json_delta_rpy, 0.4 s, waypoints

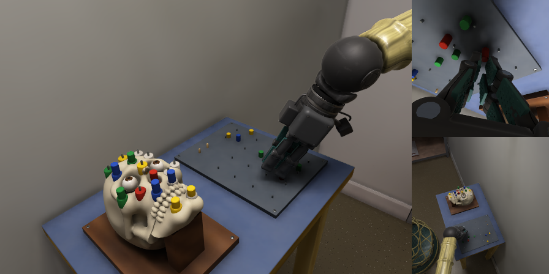R 560 -128 39, 31 28 -91, -67 74 0, 10. Camera 240 244 414, 71 -46 -54, -57 -82 -5

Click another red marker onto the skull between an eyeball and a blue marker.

{"arm": {"position": {"x": -0.8, "y": 9.1, "z": 25.8}, "rotation": {"roll": 0.1, "pitch": 0.0, "yaw": 0.5}, "grip": 0.00}}
